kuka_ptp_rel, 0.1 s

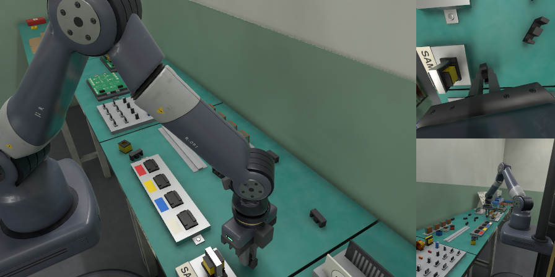R joints 41 50 86 -1 45 -144, 413 -313 38, -2 0 -100, 97 24 -2, 14. Torso joints 508. Base. Camera 170 -627 618, 38 72 -58, 87 -49 -5

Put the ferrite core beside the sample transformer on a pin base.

PTP_REL {A1 -2.21, A2 -1.50, A3 2.43, A4 -0.78, A5 -0.06, A6 4.85}
GRIP(0.2)
